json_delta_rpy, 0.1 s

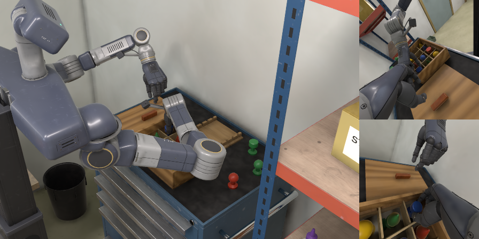R 516 32 62, 0 14 -99, 72 68 10, 17, tips 15 25 125, 15 70 125, 7 44 65, -10 42 58, -22 42 52. L 532 154 128, 0 -3 -100, 22 97 -3, 18, tips 15 -24 124, 15 -70 125, 6 -43 74, -10 -40 66, -22 -39 59. Base. Camera -350 -1043 1090, 53 62 -58, 76 -65 0

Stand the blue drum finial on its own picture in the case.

{"right": {"grip": 0.02, "thumb": {"thumb_x": -1.0, "thumb_y": -1.4, "thumb_z": 0.8}, "index": {"index_x": -0.4, "index_y": 1.7, "index_z": 0.7}}}
